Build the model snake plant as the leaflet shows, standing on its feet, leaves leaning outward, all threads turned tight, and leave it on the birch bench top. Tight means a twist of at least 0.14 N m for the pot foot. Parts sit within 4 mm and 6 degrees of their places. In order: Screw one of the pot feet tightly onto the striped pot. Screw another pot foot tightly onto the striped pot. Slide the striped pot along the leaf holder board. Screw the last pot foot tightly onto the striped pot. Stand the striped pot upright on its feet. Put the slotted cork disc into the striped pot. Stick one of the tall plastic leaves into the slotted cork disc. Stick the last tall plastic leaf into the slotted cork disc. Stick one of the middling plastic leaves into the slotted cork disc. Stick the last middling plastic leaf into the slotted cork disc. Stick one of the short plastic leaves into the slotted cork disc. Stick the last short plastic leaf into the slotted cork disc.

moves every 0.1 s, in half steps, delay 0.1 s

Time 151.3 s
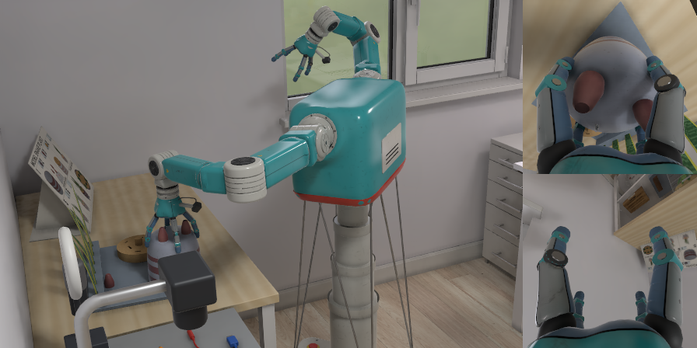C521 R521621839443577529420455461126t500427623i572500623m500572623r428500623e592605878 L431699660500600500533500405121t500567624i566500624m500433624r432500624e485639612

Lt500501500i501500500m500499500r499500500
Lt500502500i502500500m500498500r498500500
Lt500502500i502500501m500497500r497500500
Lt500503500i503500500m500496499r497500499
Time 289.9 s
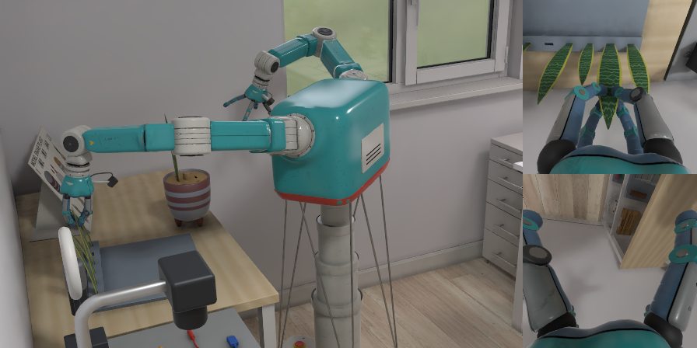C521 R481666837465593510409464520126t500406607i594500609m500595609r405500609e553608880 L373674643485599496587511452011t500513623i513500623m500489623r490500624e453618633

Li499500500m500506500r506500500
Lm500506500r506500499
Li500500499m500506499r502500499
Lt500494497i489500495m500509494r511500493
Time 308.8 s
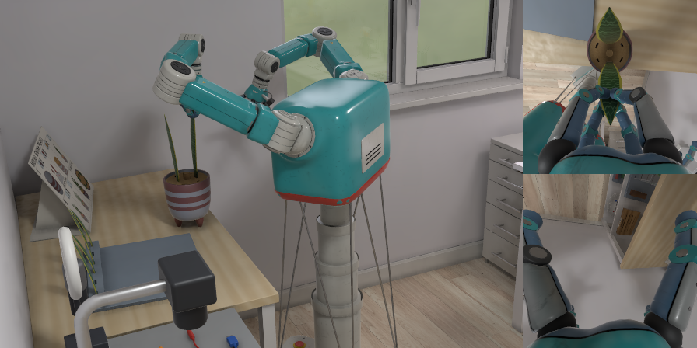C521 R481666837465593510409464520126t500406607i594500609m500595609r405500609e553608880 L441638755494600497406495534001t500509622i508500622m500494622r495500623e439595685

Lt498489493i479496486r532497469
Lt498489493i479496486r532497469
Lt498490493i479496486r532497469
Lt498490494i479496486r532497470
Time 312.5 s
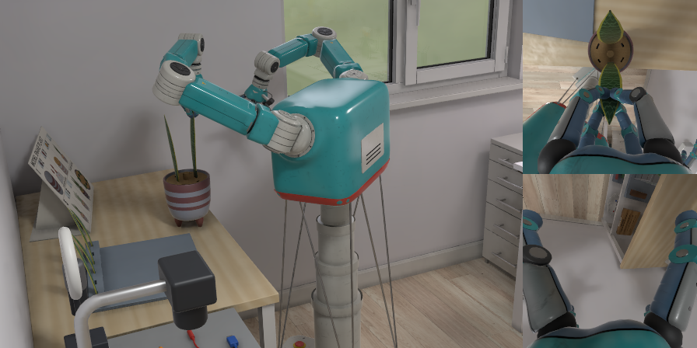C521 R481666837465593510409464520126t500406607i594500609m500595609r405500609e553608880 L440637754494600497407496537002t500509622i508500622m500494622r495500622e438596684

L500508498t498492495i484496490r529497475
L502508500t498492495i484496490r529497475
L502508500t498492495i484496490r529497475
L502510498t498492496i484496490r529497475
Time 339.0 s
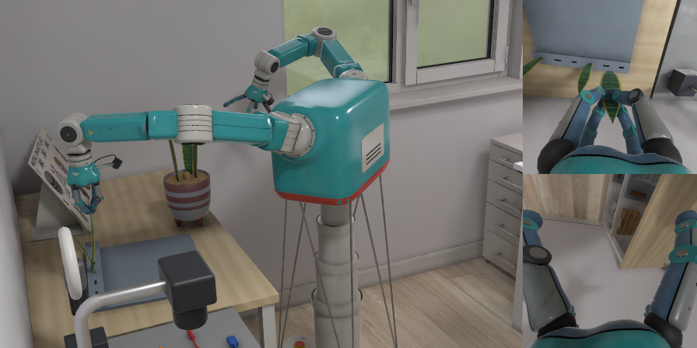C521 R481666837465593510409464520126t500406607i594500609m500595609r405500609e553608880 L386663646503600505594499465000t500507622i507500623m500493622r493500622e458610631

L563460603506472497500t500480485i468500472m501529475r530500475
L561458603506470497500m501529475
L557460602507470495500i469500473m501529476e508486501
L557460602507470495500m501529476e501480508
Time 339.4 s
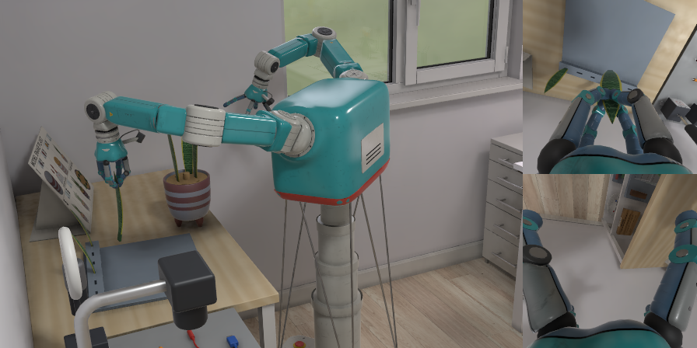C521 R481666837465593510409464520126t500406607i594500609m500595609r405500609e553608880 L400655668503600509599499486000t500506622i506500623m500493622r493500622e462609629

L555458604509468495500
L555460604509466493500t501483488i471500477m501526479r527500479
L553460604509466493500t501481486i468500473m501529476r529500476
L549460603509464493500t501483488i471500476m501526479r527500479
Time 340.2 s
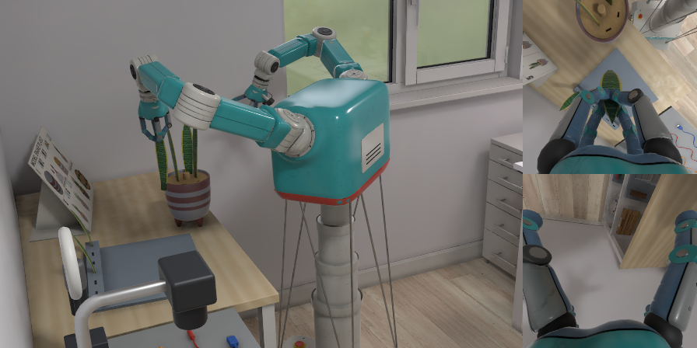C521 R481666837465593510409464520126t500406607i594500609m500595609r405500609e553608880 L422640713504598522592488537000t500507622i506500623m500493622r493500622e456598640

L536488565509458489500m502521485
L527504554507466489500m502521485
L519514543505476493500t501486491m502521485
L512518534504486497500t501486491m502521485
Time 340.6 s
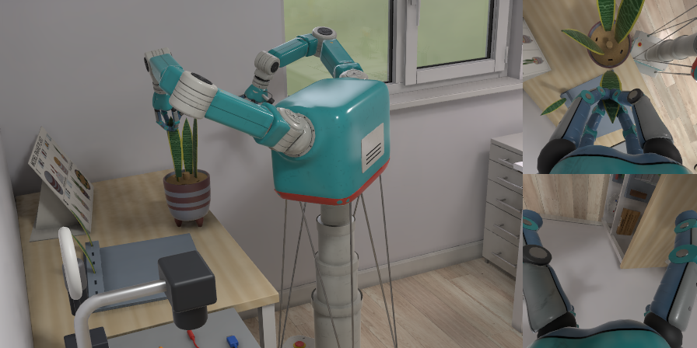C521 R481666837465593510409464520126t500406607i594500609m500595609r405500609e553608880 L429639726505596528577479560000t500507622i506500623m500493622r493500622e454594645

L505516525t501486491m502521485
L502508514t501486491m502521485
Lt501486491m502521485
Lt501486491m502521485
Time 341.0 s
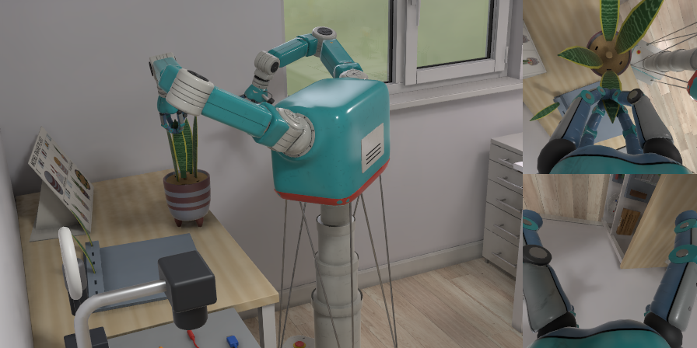C521 R481666837465593510409464520126t500406607i594500609m500595609r405500609e553608880 L430642731504596529575477562000t500507622i506500623m500493622r493500622e453594647

Lt501486491m502521485
Lt501486491m502521485
Lt501486491m502521485
L500500500t501486491m502521485
L502508502498500500500t501486491m502521485
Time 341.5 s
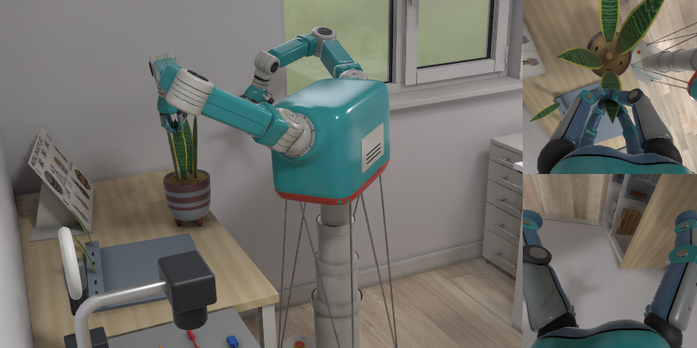C521 R481666837465593510409464520126t500406607i594500609m500595609r405500609e553608880 L430642731504595529575477562000t500507622i506500623m500493622r493500622e453594647

L503516506496500501500t501486491m502521485
L503516508496500501500t501486491m502521485
L503512506496500501500t501486491m502521485
L502506502t501486491m502521485
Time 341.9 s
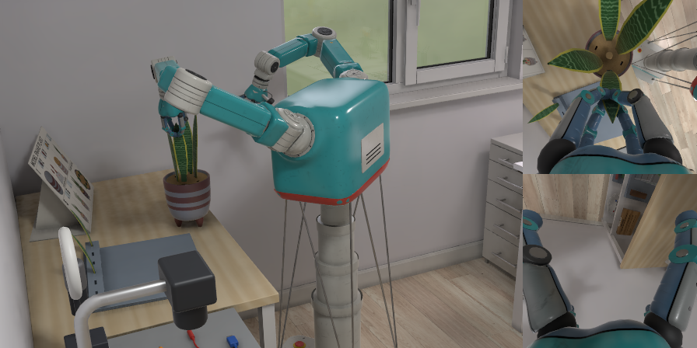C521 R481666837465593510409464520126t500406607i594500609m500595609r405500609e553608880 L430646733504596526575480563000t500507622i506500623m500493622r493500622e451593650

Lt501486491i475500482m502521485
Lt501486491m502521485
Lt501486491m502521485
Lt501486491m502521485
L500500502t501486491m502521485
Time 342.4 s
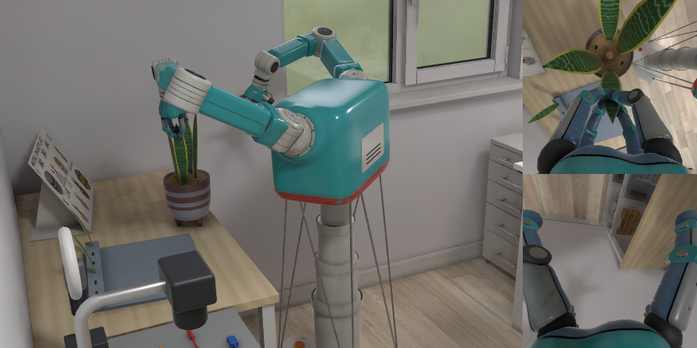C521 R481666837465593510409464520126t500406607i594500609m500595609r405500609e553608880 L430646733503596526575480563000t500507622i506500623m500493622r493500622e451593650

L500502502t501486491m503521485
L502506502t501486491m503521485
L502508500t501486491m503521485
L502510498t501486491m503521485
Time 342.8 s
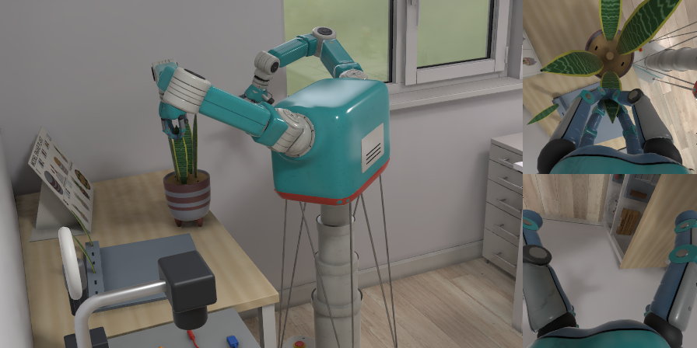C521 R481666837465593510409464520126t500406607i594500609m500595609r405500609e553608880 L430648733503596526575480563000t500507622i506500623m500493622r493500622e451594650

L502510498t501486491m503521485
L502508500t501486491m503521485
L500508500t501486491m503521485
L500508498t501486491m503521485e502496502
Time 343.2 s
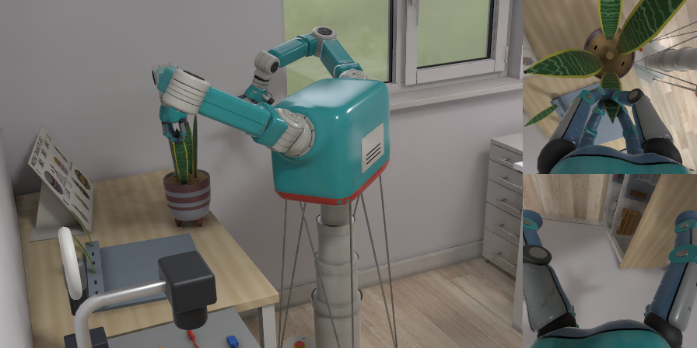C521 R481666837465593510409464520126t500406607i594500609m500595609r405500609e553608880 L430651733503596526575480563000t500507622i506500623m500493622r493500622e450594650

L502508498t501486491m503521485
L502508500t501486491m503521485
L502508500t501486491m503521485
L502508498t501486491m503521486
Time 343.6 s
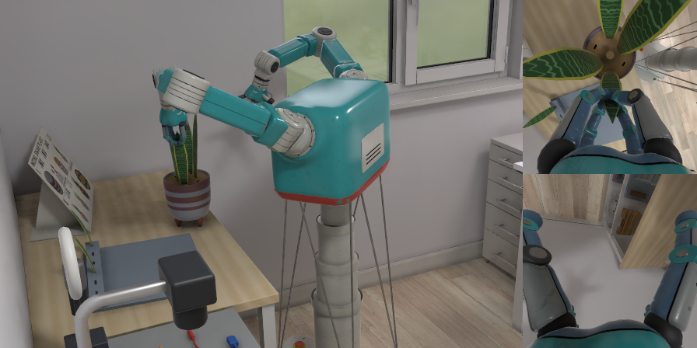C521 R481666837465593510409464520126t500406607i594500609m500595609r405500609e553608880 L430653733503596526575480563000t500507622i506500623m500493622r493500622e450594651

L502508498t501486491m503521486
L502510498t501486491i474500481m503521485r522500485
L502496500t501483488i471500477m503525481r525500481
L500496500t501483488m503525481
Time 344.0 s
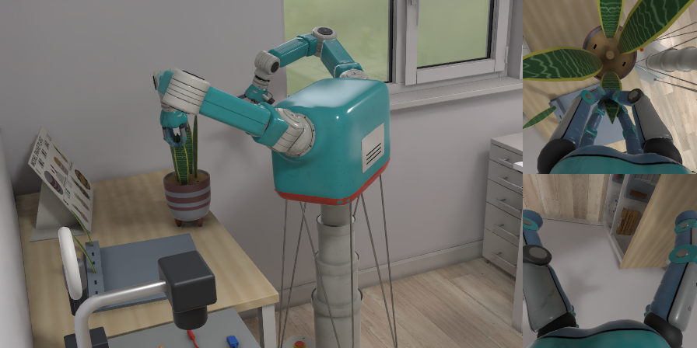C521 R481666837465593510409464520126t500406607i594500609m500595609r405500609e553608880 L430654733503596526575480563000t500506622i506500623m500493622r493500622e450594650

Lt501483488m503525481
Lt501483489m503525481
Lt501483489m503525481
Lt501483489m503525481
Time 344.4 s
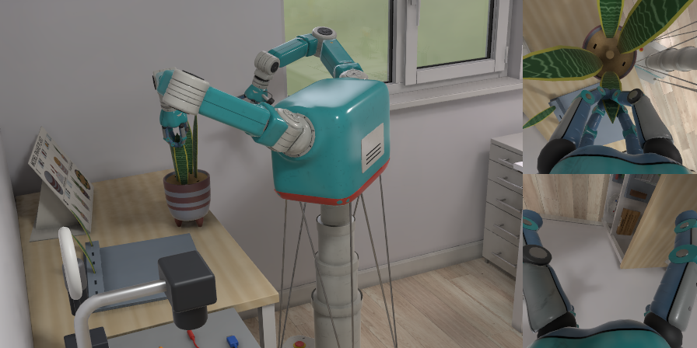C521 R481666837465593510409464520126t500406607i594500609m500595609r405500609e553608880 L430654733503596526575480563000t500506622i506500623m500493622r493500622e450594651

Lt501491495i484500490m502514492r514500492
Lt500500499i499500500m500501500r501500500
Lt500501500i501500500m500499500r499500500
Lt500502500i502500500m500497500r498500500
Lt500503499i503500499m500497499r497500499
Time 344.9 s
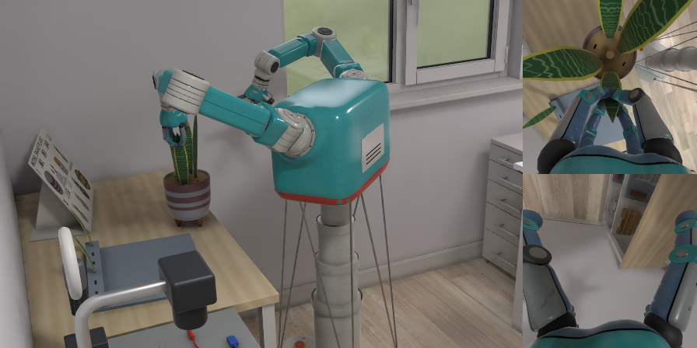C521 R481666837465593510409464520126t500406607i594500609m500595609r405500609e553608880 L430653733503596526575480563005t500509623i509500624m500491622r491500623e450594650

Lt500508500i510500499m500492500r492500500
Lt500517500i519500499m500482500r482500500
Lt500514501i515500500m500487501r486500501
Lt500508501i509500501r491500501
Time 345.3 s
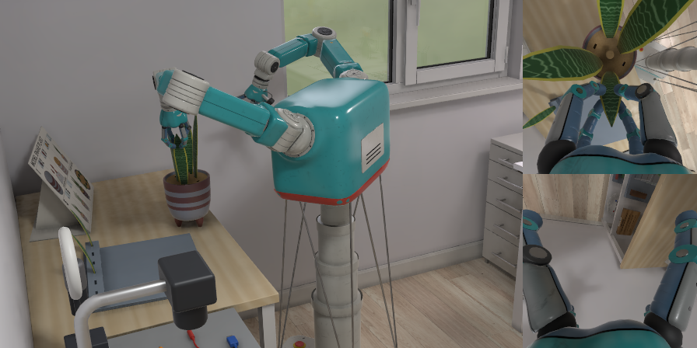C521 R481666837465593510409464520126t500406607i594500609m500595609r405500609e553608880 L430654733503596526575480563032t500523623i523500622m500478622r478500623e450594650

hold
hold
hold
L501482496
L501458490
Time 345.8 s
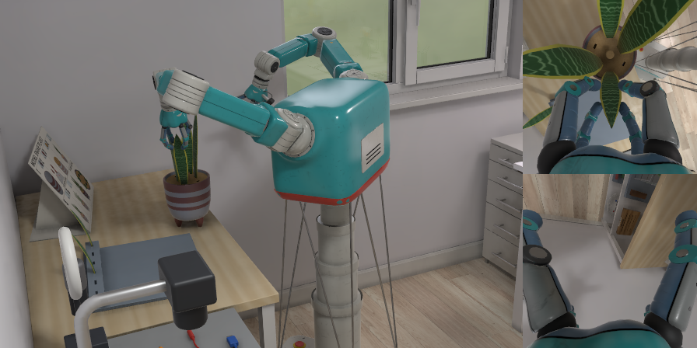C521 R481666837465593510409464520126t500406607i594500609m500595609r405500609e553608880 L430653733504596526575480563036t500525623i526500623m500476623r475500623e450594650

L498434486500502500500
L495418479500504502500
L471432472495518507500
L432468461490542513500
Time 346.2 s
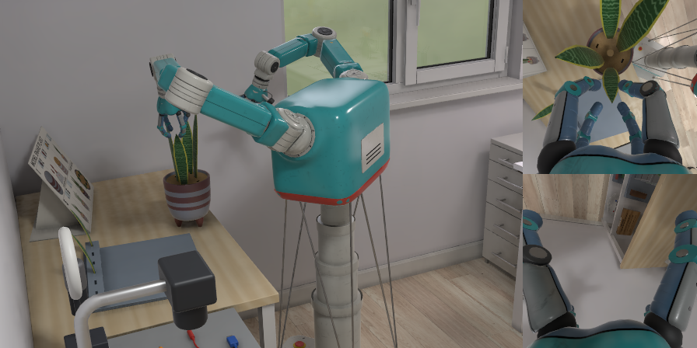C521 R481666837465593510409464520126t500406607i594500609m500595609r405500609e553608880 L428639730503597526577481561036t500525623i526500623m500476623r475500623e453593648

L407506456486556516500e484506518
L403538455486556516500
L411556456488552513500
L415566455489548511500
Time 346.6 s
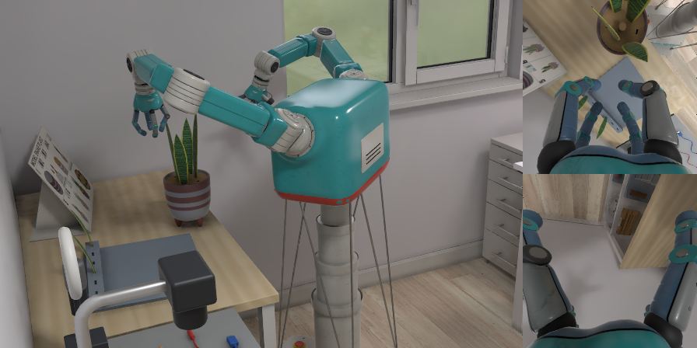C521 R481666837465593510409464520126t500406607i594500609m500595609r405500609e553608880 L409643720501599516596495527036t500525623i526500623m500475623r475500623e448596652

L417572457489544511500
L421576460489542511500
L424574460491542509500e473528521
L426572462491542507500
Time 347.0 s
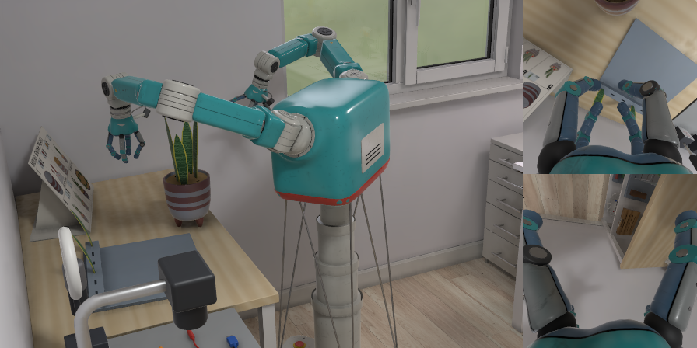C521 R481666837465593510409464520126t500406607i594500609m500595609r405500609e553608880 L390659711499600508600502494036t500525623i526500623m500475623r475500623e442603656

L430566465489538507500
L436560468489536505500
L441552472491534505500
L447546475493530505500
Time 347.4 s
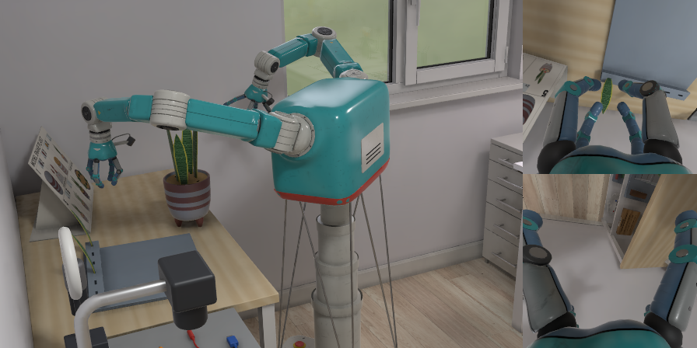C521 R481666837465593510409464520126t500406607i594500609m500595609r405500609e553608880 L375674704497600502594504466036t500525623i526500623m500475623r475500623e436611663

L452538478494524503500
L458530482496516501500
L463524487498508502500
L471518490
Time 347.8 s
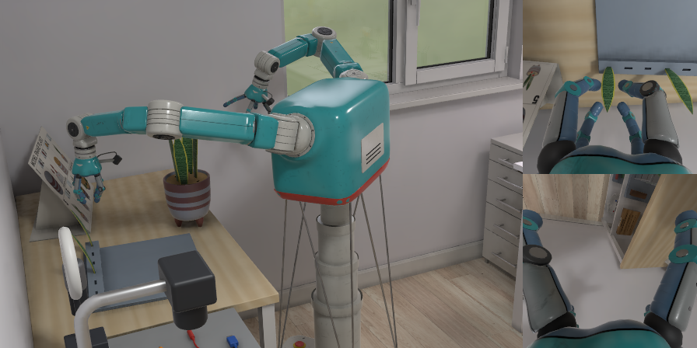C521 R481666837465593510409464520126t500406607i594500609m500595609r405500609e553608880 L364683699495600499587503452036t500525623i526500623m500475623r475500623e432619670

L481510492
L493504495
hold
L502496500
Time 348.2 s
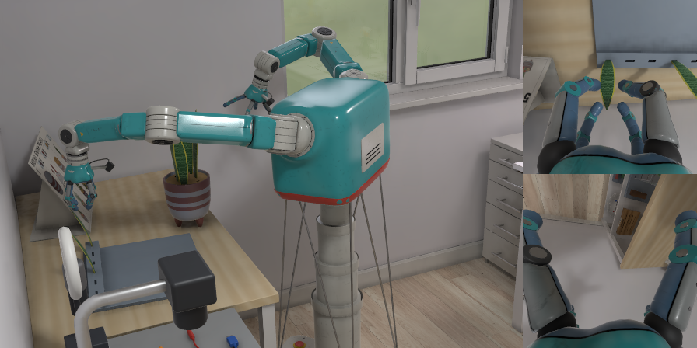C521 R481666837465593510409464520126t500406607i594500609m500595609r405500609e553608880 L361685698495600499587504451036t500525623i526500623m500475623r475500623e430621672

hold
hold
hold
L480504495500502500500
L463512493
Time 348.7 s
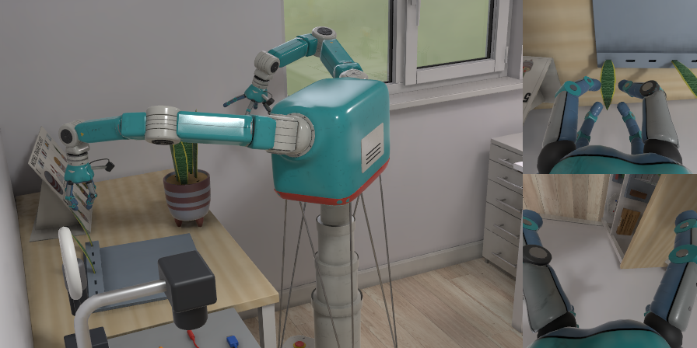C521 R481666837465593510409464520126t500406607i594500609m500595609r405500609e553608880 L359685698495600499587504451036t500525623i526500623m500475623r475500623e430623674

L466524498
L480528499
L496528499498500500500
L510526501
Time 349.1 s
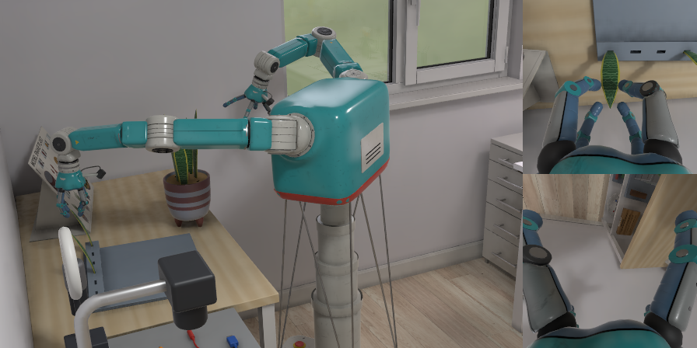C521 R481666837465593510409464520126t500406607i594500609m500595609r405500609e553608880 L354692698495600498587503450036t500525623i526500623m500475623r475500623e428632684

L514522502
L512516502
L508508501
hold
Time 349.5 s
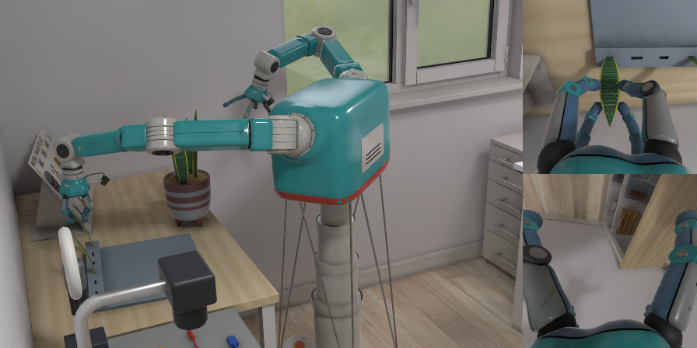C521 R481666837465593510409464520126t500406607i594500609m500595609r405500609e553608880 L356696698495600498587503450036t500525623i526500623m500475623r475500623e428631680

hold
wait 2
Lt500494500i494500500m500504500r505500500
hold
Lt500494500i494500500m500504500r505500500
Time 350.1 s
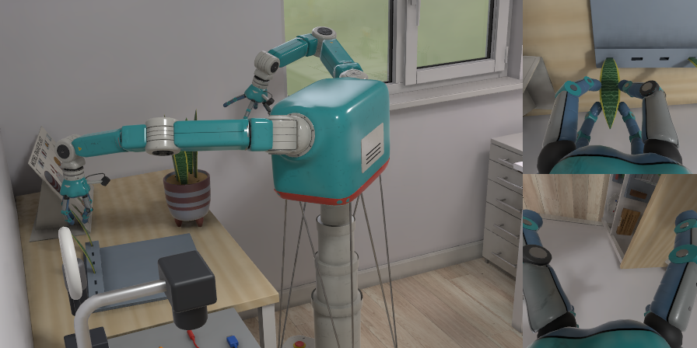C521 R481666837465593510409464520126t500406607i594500609m500595609r405500609e553608880 L356696698495600498587503450032t500522624i523500624m500477623r477500623e428631680

Lt500494500i494500500m500504501r505500500
Lt500494500i494500500m500504501r505500500
Lt500494500i494500500m500505500r505500500
Lt500494500i494500500m500506500r506500500
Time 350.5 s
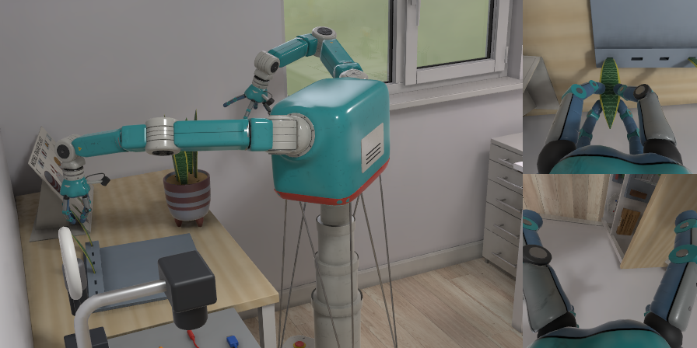C521 R481666837465593510409464520126t500406607i594500609m500595609r405500609e553608880 L356696698495600498587503450020t500515624i516500624m500481624r482500623e428631680

Lt500494500i494500500m500506500r506500500
Lt500494500i494500500m500506500r506500500
Lt500499499i493500499m500507499r506500499
Li493500499m500507499r506500499
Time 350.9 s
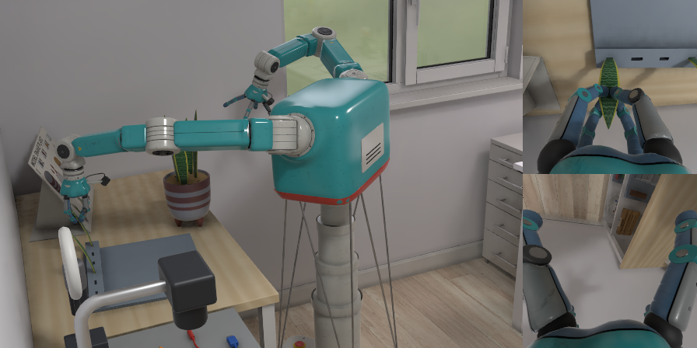C521 R481666837465593510409464520126t500406607i594500609m500595609r405500609e553608880 L356696698495600498587503450008t500509624i511500624m500488624r488500624e428631680

Lt500494497i493500496m500506497r506500497
Lt500488494i485500490m500514491r514500491
Lt500484491i477500484m500522485r522500485
Lt500484490i475500482m500523484r523500484
Li476500483
Li477500484
Lr522500485
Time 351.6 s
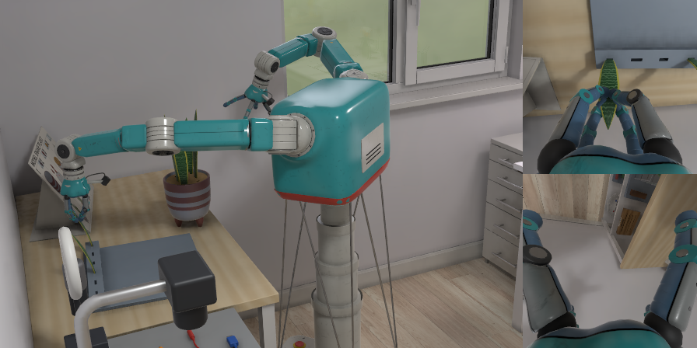C521 R481666837465593510409464520126t500406607i594500609m500595609r405500609e553608880 L357696698496600498587502450003t500506622i509500623m500490623r490500623e428631680

hold
L498490500
L498478500
L496466498
L498460498e504472501
